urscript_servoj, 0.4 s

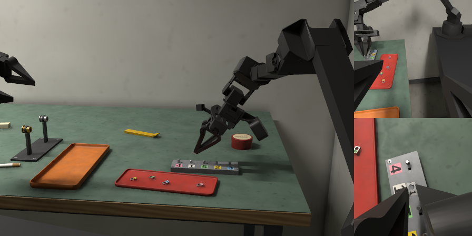R joints 25 47 58 32 70 95, 534 -134 49, -11 50 -86, 98 18 -2, 9. L joints 30 -16 137 91 51 49, 278 160 225, 8 -94 -32, -96 1 -26, 66. Camera -342 -360 384, 92 29 -27, 31 -95 0
servoj([0.4390, 0.8170, 1.0197, 0.5637, 1.2288, 1.6639]) # right
rq_move(221) # right
servoj([0.5305, -0.2731, 2.3844, 1.5803, 0.8823, 0.8478]) # left
rq_move(0) # left

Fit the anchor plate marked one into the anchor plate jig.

servoj([0.4562, 0.8169, 1.0505, 0.5473, 1.1888, 1.6479]) # right
rq_move(255) # right
